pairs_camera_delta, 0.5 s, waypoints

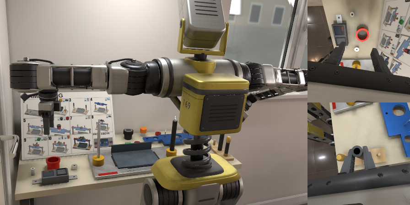R 353 123 1443, -66 75 0, -35 -31 89, 21. L -419 102 1146, -8 95 30, -11 -31 94, 62. Base. Camera 668, 8 -95 -30

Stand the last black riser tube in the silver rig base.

R: position x=-15 y=-54 z=-12 rotation rx=+0.1 ry=+0.0 rz=+0.0 grip=-10 | L: position x=+0 y=+0 z=+0 | base forward=+0 left=+0 turn_left=+0.0
